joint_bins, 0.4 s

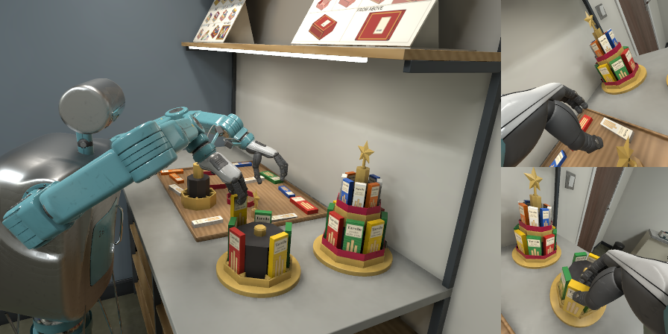R joints 141 15 -99 106 83 -98 149, 546 -43 179, 34 24 -91, 58 -82 -1, 11, tips 15 31 124, 21 56 126, 5 58 125. L joints 128 51 -101 101 72 -52 54, 656 199 143, 21 -18 -96, -96 14 -24, 61, tips 15 -8 125, 21 -84 125, 4 -85 125. Torso joints 159. Base. Camera 527 -943 568, 5 95 -32, 100 -4 3

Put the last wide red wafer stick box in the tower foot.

127 131 120 129 125 134 128 0 129 128 128 128 128 128 128 128 128 109 95 124 50 142 119 132 162 128 128 128 128 128 128 128 128 128 129 128 128 128
